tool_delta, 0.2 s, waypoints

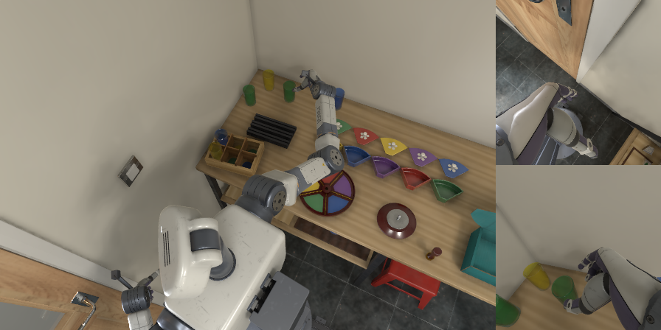R 88 1293 1057, -63 71 32, 45 0 89, 45, tips 15 6 125, 15 88 126, 6 44 74, -10 40 66, -21 39 59. L -484 1334 240, 28 70 66, 66 -64 40, 96, tips 15 12 123, 21 -106 124, 4 -106 125, -13 -107 122, -28 -104 102. Base. Camera 1430, -9 89 45, 99 10 0

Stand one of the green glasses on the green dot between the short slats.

R500500504500500500501t500499500i500500500m500500499r500500500l500500500 L500500500 B500500500
